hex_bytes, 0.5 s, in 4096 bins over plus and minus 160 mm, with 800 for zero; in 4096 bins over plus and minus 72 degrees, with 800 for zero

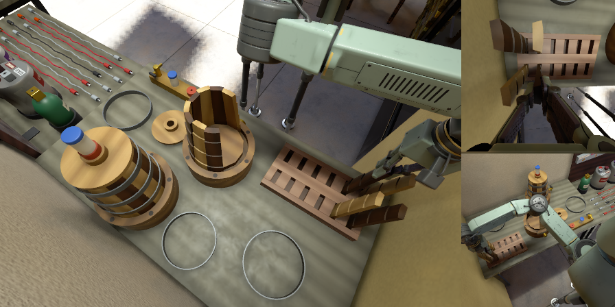R 342 467 191, -9 99 5, -82 -10 56, 11. Base. Camera 652, -1 89 45, 100 1 0

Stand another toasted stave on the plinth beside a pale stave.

81C8E055882F80E70EFF7800800800
